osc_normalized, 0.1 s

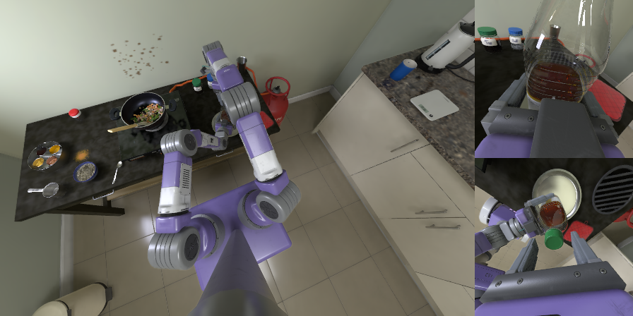R 579 -202 283, -10 -11 -99, 73 -68 0, 66. L 587 -209 109, 79 -56 -25, -58 -82 0, 94. Camera 22 -23 917, 34 -15 -93, -40 -92 0

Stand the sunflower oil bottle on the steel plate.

[-0.015, -0.020, 0.064, 0.000, 0.000, 0.000, -0.40, -0.020, 0.016, 0.013, 0.000, 0.000, 0.000, -1.00]
